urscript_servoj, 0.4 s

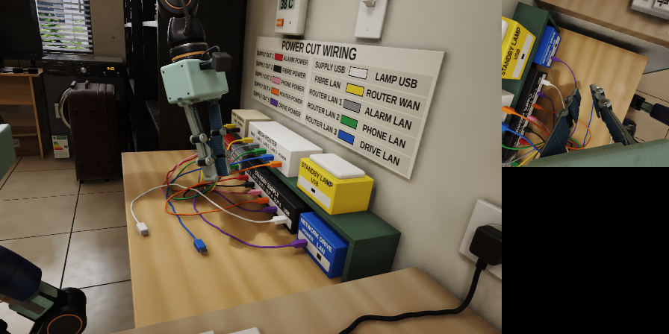R joints -33 18 -44 123 -1 29 46, 465 -116 908, 20 -26 -94, -81 -59 -1, 24. Torso joints 289. Camera 307 -653 1129, 36 86 -36, 93 -36 8
servoj([-0.5714, 0.3222, -0.7759, 2.1515, -0.0105, 0.5123, 0.8019])
rq_move(211)
set_torso([0.289])

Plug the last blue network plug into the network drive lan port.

servoj([-0.6182, 0.5126, -0.7797, 2.1929, 0.1130, 0.4426, 1.0864])
